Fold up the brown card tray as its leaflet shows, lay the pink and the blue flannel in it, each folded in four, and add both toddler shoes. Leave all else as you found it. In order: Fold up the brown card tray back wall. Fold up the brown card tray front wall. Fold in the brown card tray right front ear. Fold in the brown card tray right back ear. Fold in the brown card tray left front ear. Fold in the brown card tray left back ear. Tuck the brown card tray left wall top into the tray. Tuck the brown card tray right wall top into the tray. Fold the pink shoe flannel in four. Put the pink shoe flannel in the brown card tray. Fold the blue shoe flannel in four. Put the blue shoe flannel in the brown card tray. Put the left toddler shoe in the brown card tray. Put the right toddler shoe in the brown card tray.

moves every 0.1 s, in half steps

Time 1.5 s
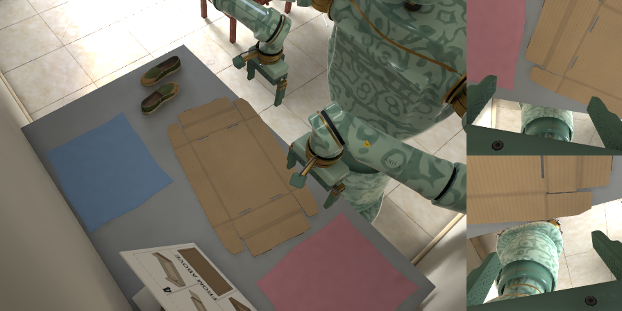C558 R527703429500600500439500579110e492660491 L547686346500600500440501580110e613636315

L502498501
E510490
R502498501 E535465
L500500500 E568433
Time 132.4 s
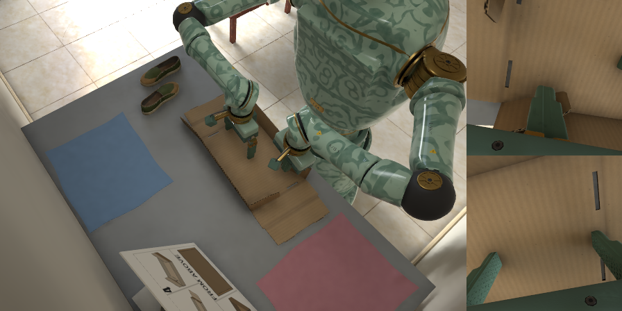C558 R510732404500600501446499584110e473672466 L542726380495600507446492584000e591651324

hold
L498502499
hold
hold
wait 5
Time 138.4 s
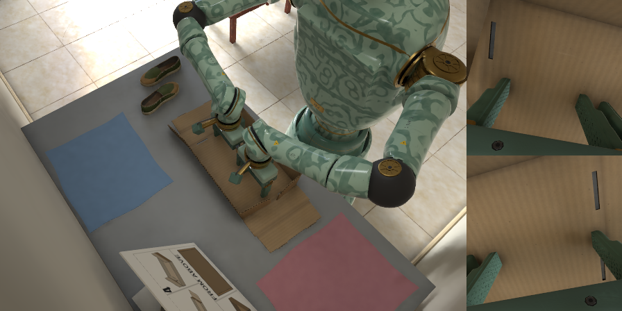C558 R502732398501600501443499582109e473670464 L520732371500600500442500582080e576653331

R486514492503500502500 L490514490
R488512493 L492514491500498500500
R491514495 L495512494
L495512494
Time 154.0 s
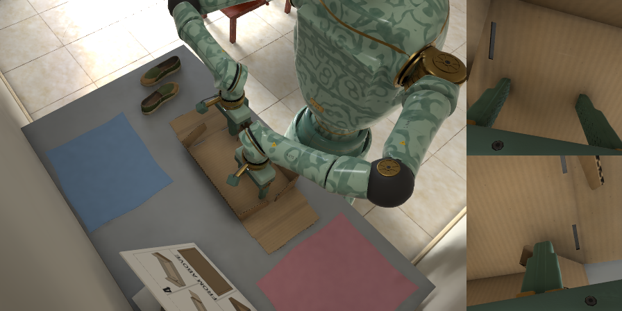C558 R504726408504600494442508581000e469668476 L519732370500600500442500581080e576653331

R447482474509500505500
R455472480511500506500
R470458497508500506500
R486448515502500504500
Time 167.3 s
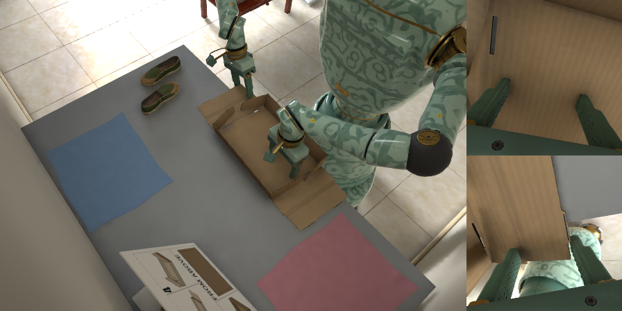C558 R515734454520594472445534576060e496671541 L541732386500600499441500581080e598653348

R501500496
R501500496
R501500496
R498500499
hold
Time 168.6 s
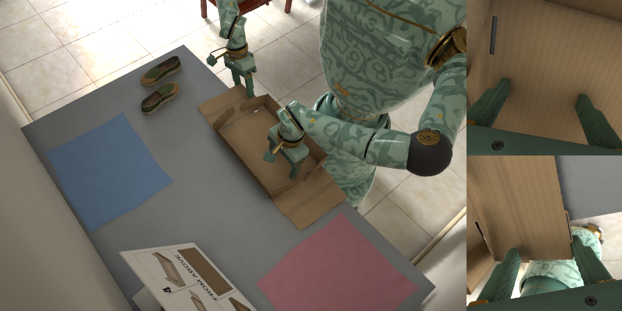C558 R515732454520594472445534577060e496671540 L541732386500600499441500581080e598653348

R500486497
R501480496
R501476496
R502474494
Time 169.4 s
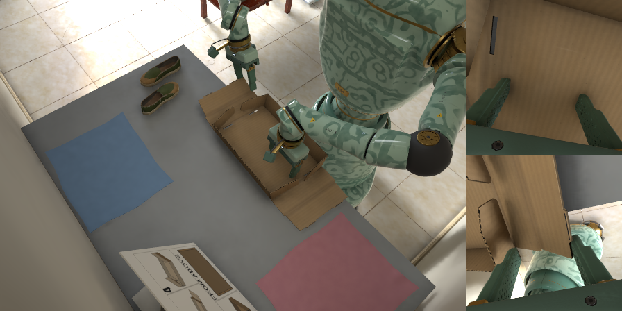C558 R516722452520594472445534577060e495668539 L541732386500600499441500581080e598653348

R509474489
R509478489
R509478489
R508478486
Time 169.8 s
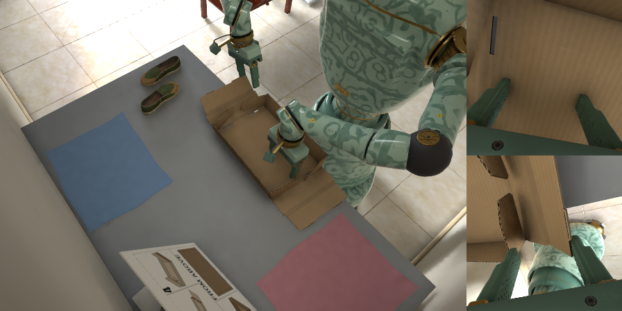C558 R518717450520594472445534577060e494667536 L541732386500600499441500581080e598653348

R509480485
R509480485
R509484485
R506490489
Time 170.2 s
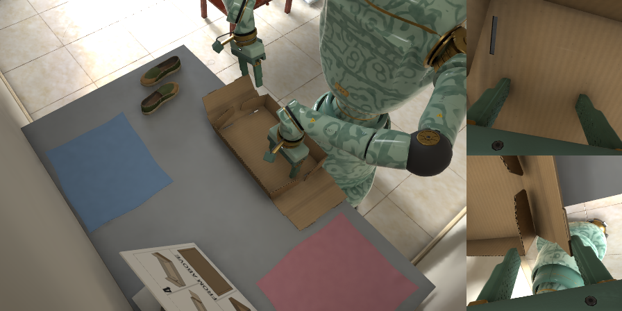C558 R520713447520594472445534577061e492666533 L541732386500600499441500581080e598653348

hold
hold
R496496502498498499464
R495490504
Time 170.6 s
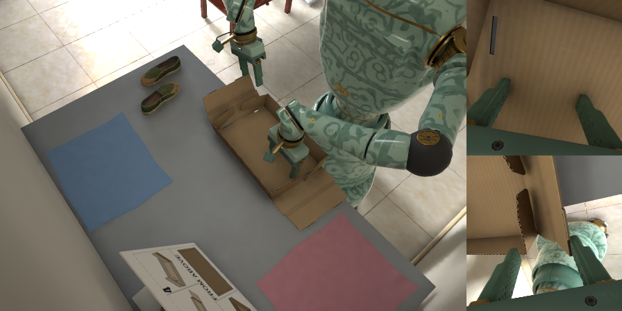C558 R520712447520594472445535576044e492665533 L541732386500600499441500581080e598653348

R500486497
R507488485
R507488478
R502488474
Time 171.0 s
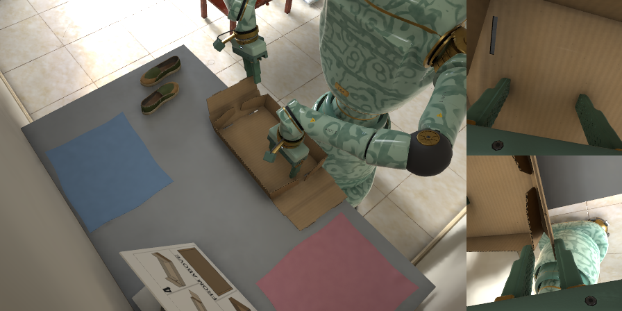C558 R521710445520594472445534576025e491665530 L541732386500600499441500581080e598653348

R495490471
R488492466500500500500
R485492461502500501500
R483494459503500502500
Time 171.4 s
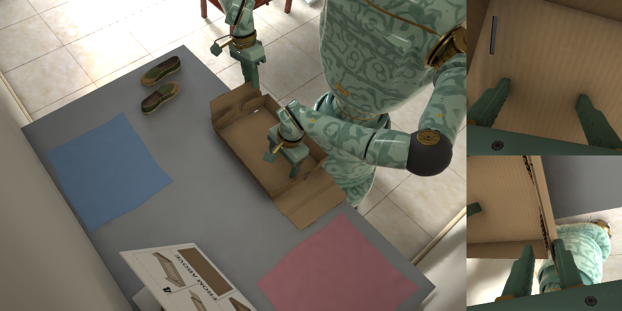C558 R519708438520594473445533576025e490664523 L541732386500600499441500581080e598653348

R483494457503500502500
R481496455503500502500
R482498458503500502500
R482498461503500502500
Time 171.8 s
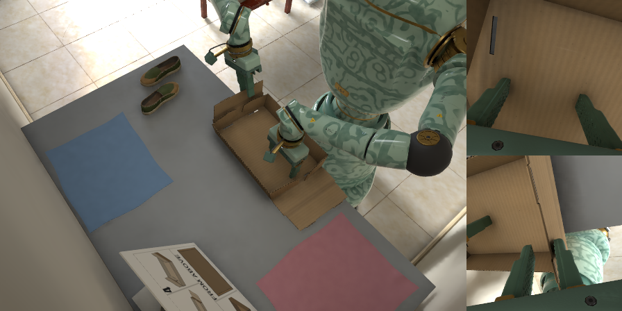C558 R515707429518595476444530577025e489662513 L541732386500600499441500581080e598653348

R488500466503500502500
R494500472503500502500
R496500479503500502500
R498500486502500504500
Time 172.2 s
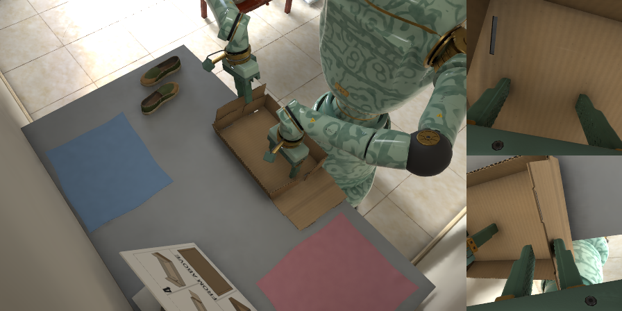C558 R513707424516596479443527578025e488661506 L541732386500600499441500581080e598653348

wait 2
R498502499
hold
R500502497
R503502492
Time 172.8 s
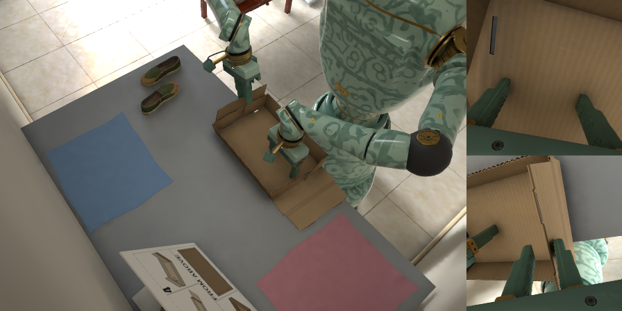C558 R513707423515597479443526578025e488660505 L541732386500600499441500581080e598653348

R507504488
R508506486502500501500
R507506488503500502500
R507508488504500501500
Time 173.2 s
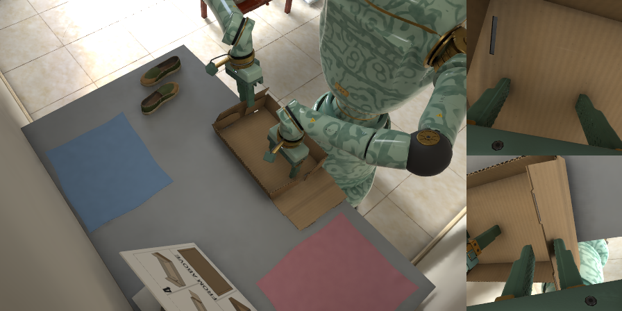C558 R515708421514597480443524578025e489660502 L541732386500600499441500581080e598653348

R507510488504500501500
R507512488503500502500
R506512489503500502500
R506514489503500502500
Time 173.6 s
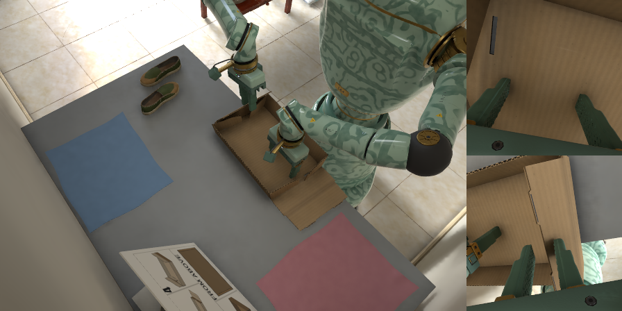C558 R516709419513598483443521579025e489660498 L541732386500600499441500581080e598653348

R506514492503500502500
R504512495
hold
hold
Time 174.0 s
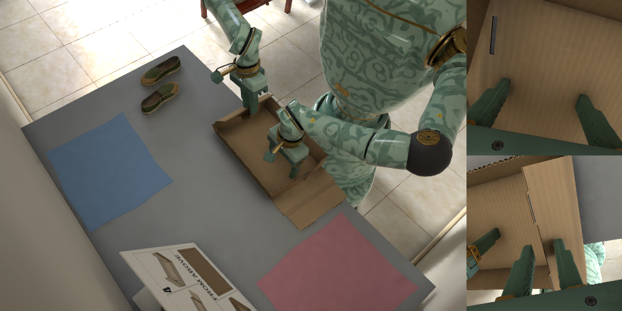C558 R517711418511598484442519579024e490660496 L541732386500600499441500581080e598653348

hold
R500508497503500500500
R500512497504500501500
R500516497503500502500
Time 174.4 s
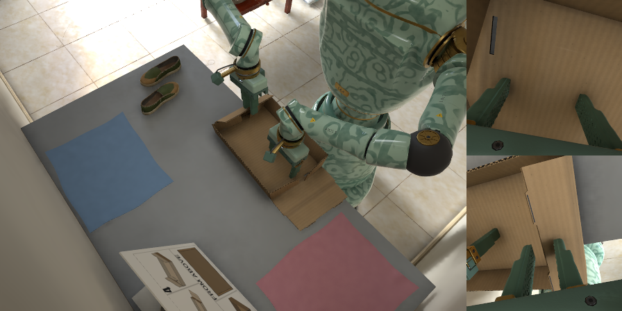C558 R517711418511598486442518580024e490660495 L541732386500600499441500581080e598653348

R499518502503500502500
R499520502506500502500
R498520503
R498518503
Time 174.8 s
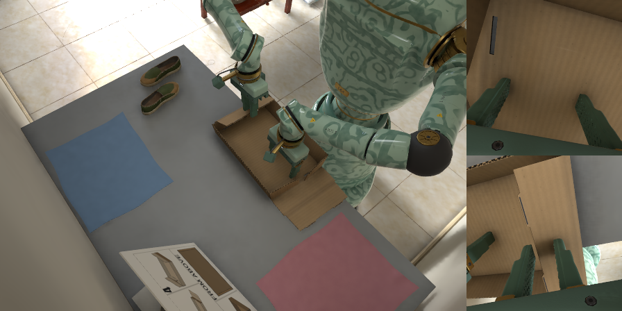C558 R517714418509599488442515580024e490660493 L541732386500600499441500581080e598653348

R496516505502500501500
R498514503
hold
hold
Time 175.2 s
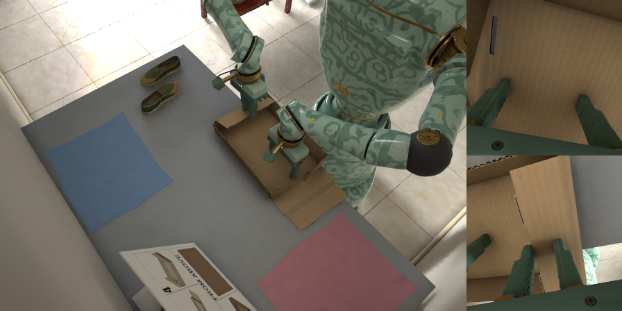C558 R517715419508599489442514580024e490661494 L541732386500600499441500581080e598653348

hold
hold
R500506500501500498476
hold
hold
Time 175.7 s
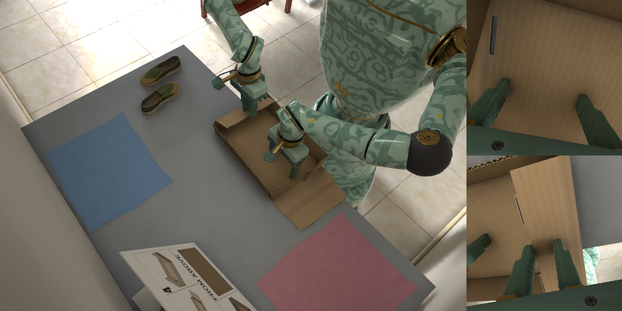C558 R517715419508599489442514580021e490661493 L541732386500600499441500581080e598653348

hold
R499510502
hold
hold
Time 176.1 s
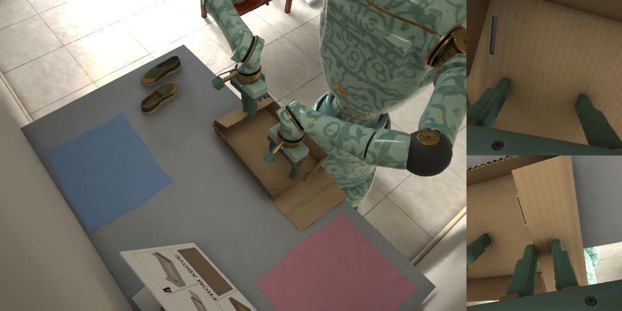C558 R517715419508599489442513580019e490661493 L541732386500600499441500581080e598653348

hold
hold
hold
hold
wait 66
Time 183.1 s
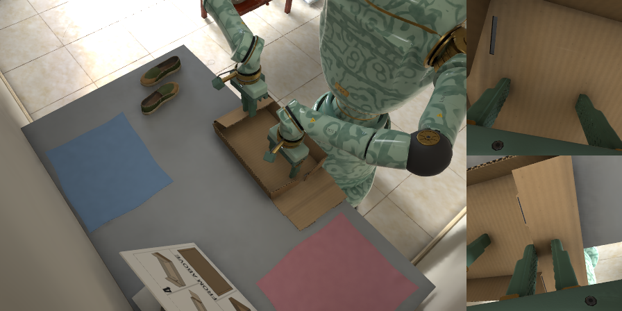C558 R517715419508599489442513580019e490660493 L541732386500600499441500581080e598653348

hold
hold
R498510499495500496510
R498514499494500495506
R497514500494500495500
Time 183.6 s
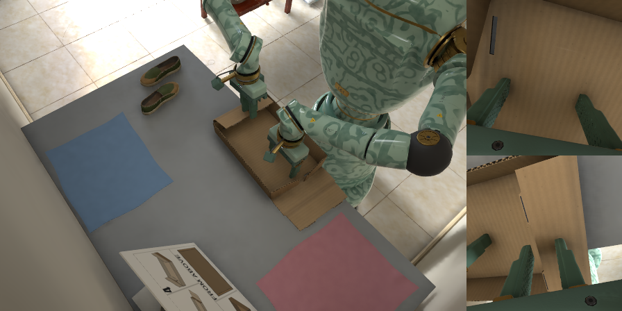C558 R517716419510599487442516580024e490662495 L541732386500600499441500581080e598653348

R497512500494500495500
R497512500
R498512499496500495500
hold
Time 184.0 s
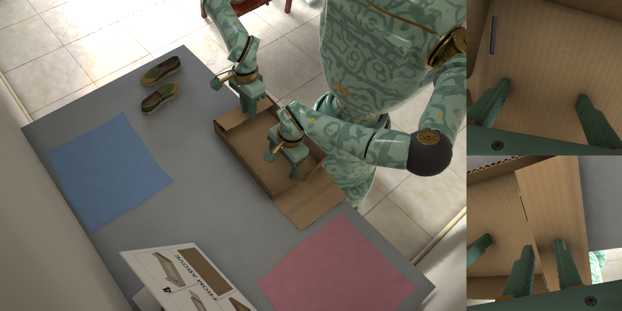C558 R517717419512598484442520579024e490664497 L541732386500600499441500581080e598653348

hold
hold
R497506500500502500476
hold
hold
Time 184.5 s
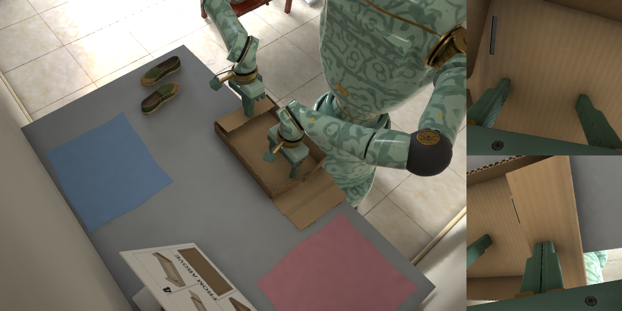C558 R517718419512598484443520580000e490664497 L541732386500600499441500581080e598653348

hold
hold
hold
R500504500506500505500
R498504503514500511500
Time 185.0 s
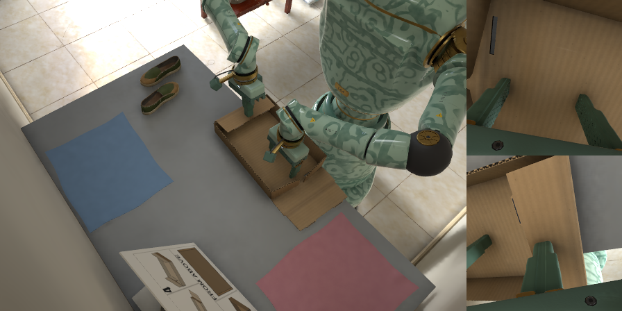C558 R517718419511598485443519580000e490664496 L541732386500600499441500581080e598653348

R495502506520500513500
R491502511520500513500
R489502514520500513500
R488502516520500513500
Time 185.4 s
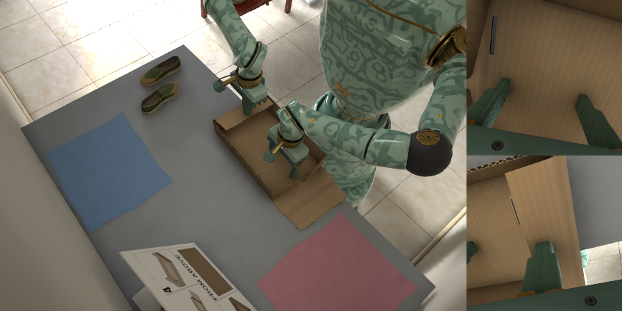C558 R515718421501600499442502581000e491658490 L541732386500600499441500581080e598653348

R488502516519500512500
R490504513516498512500
R494504508510500507500
hold
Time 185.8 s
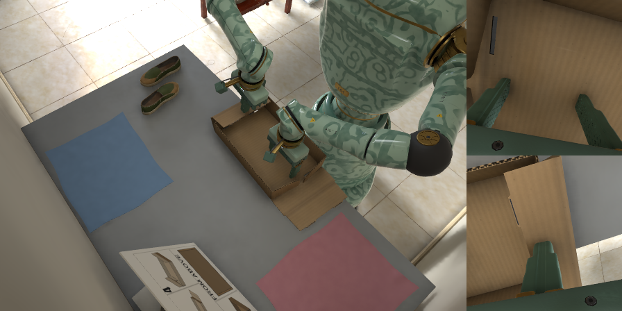C558 R513718423493599509442488581000e492654486 L541732386500600499441500581080e598653348

R498502503
hold
hold
R500504500
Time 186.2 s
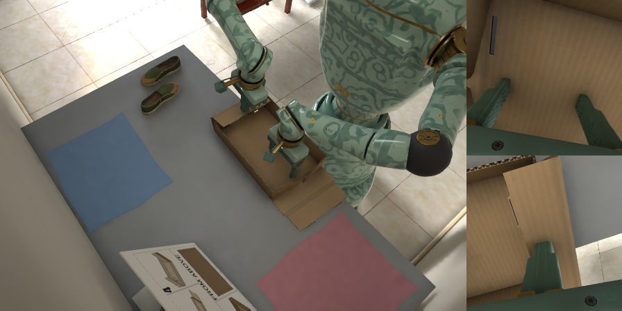C558 R513717424493599509442488581000e492654486 L541732386500600499441500581080e598653348

R500504500501500498540
R498500503501500498540
R495498506500498500540
R496496505500498500524
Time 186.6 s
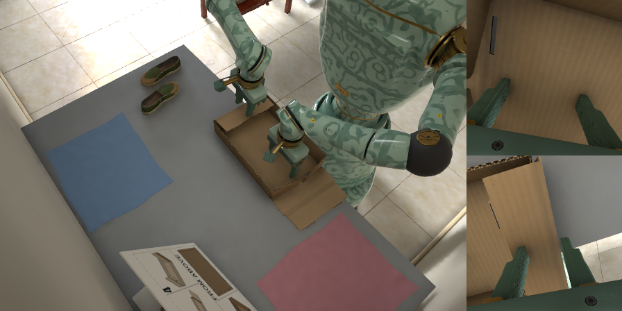C558 R513717425493599510442488580052e492653487 L541732386500600499441500581080e598653348

hold
hold
hold
R498508499497500498500
R498514499494500495500
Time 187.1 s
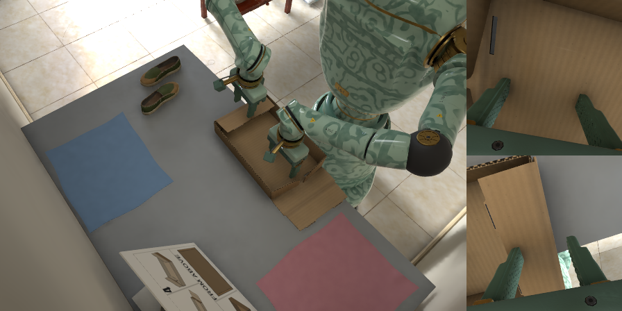C558 R513718425494600508441490580054e492654488 L541732386500600499441500581080e598653348

R498516499494500495500
R498518499494502495500
R497518500494500495500
R496518502494500495500
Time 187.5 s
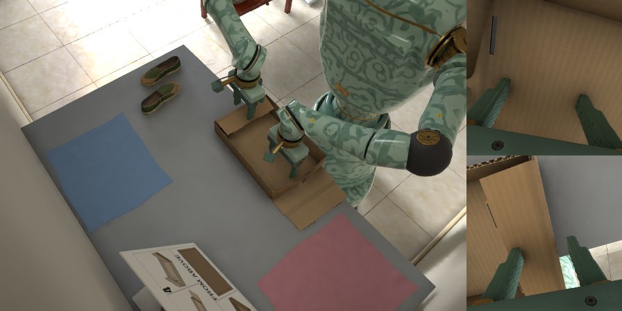C558 R513721425498600503441497581054e491657491 L541732386500600499441500581080e598653348

R496520502495500496500
R495520504495500496500
R495518504
R495516504
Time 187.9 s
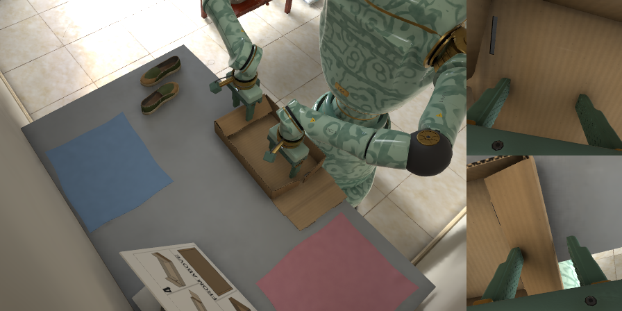C558 R512724426501600500441501581054e490660494 L541732386500600499441500581080e598653348

R496512502
hold
hold
hold
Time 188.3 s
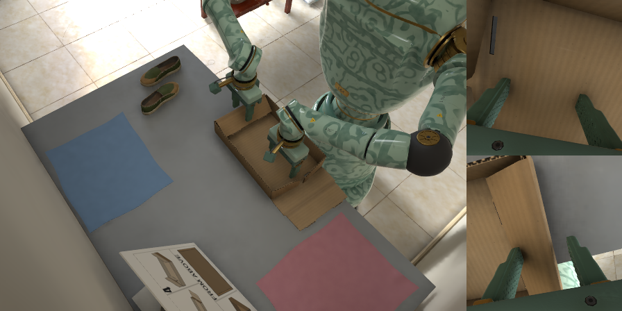C558 R512724426501600500441501581054e490661495 L541732386500600499441500581080e598653348

R498510499502502501497
R498514499
R497516500502500501497
R497516500e502516501
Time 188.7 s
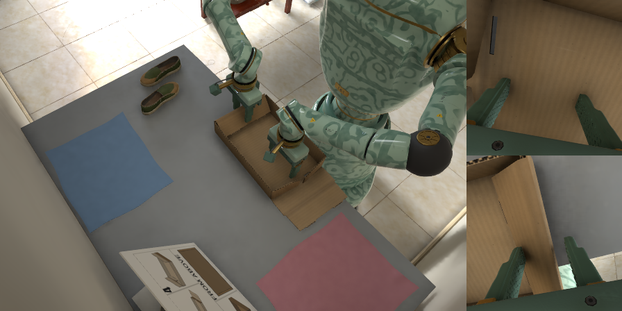C558 R512726426500600500441500581048e490661494 L541732386500600499441500581080e598653348

R496514502501500498497e502514501
R496512502
R496510502502500501497
R499508502
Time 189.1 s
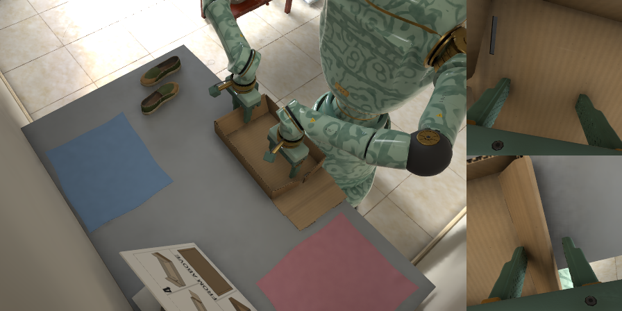C558 R512728426500600500441501581043e490663495 L541732386500600499441500581080e598653348

R499506502502500501497
hold
R499504502503500500497
hold
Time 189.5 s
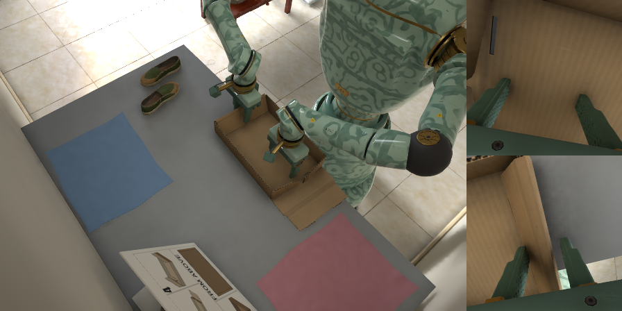C558 R512728426501600500441500581038e490663495 L541732386500600499441500581080e598653348

R497504500500502500497
hold
R497502500502500501497
hold
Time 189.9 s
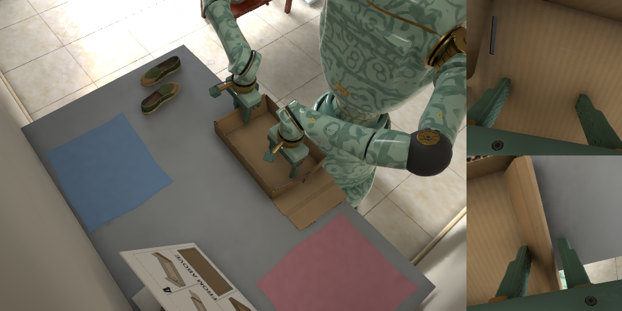C558 R512728426500600500441500581034e490664495 L541732386500600499441500581080e598653348

R497502500502500501497
hold
R496502502500500500497
hold
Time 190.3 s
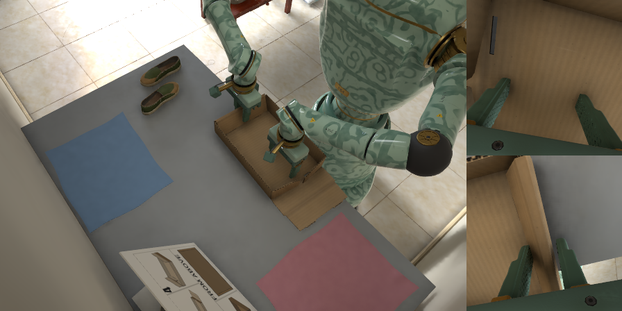C558 R512728426501600499441501581030e490664495 L541732386500600499441500581080e598653348

R497502500502502501497
hold
R497500500503500500497
hold
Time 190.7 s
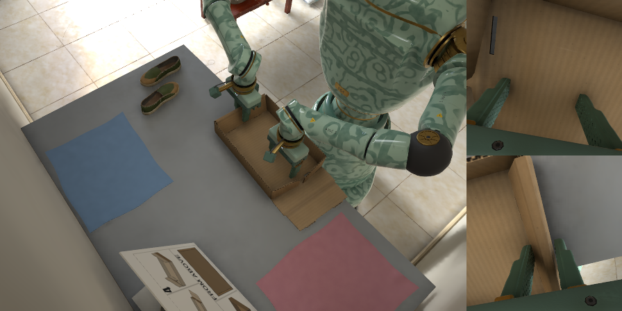C558 R512728426501600500441500581025e490664494 L541732386500600499441500581080e598653348

R496500502500500500497
hold
R498500503502502501497
hold
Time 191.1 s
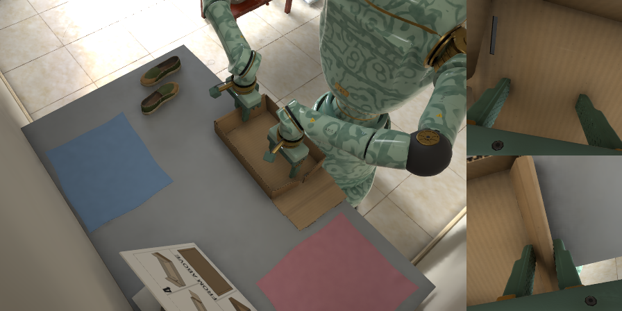C558 R512728426501600500441501581023e490664494 L541732386500600499441500581080e598653348

R496502502502500501497
hold
R496502502502500501490
R496502505502502501490
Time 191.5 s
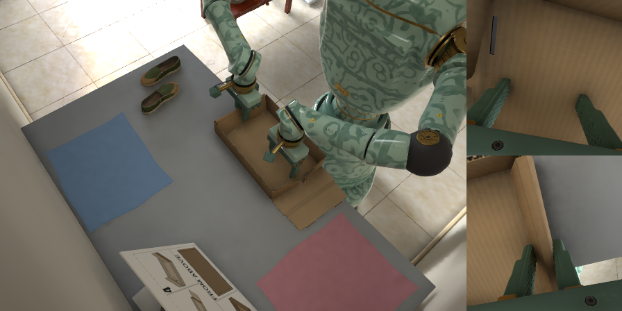C558 R512728426501600499441501581021e490664495 L541732386500600499441500581080e598653348

R496502505502502501490
hold
hold
hold
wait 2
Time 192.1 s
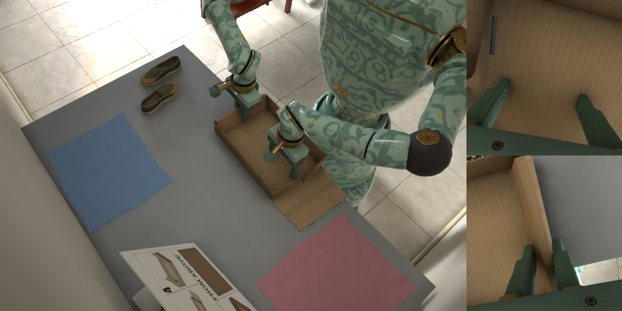C558 R512728426501600498441502581020e490664495 L541732386500600500441500581080e598653348

R497504500504500501511
hold
R498508499
R500512497
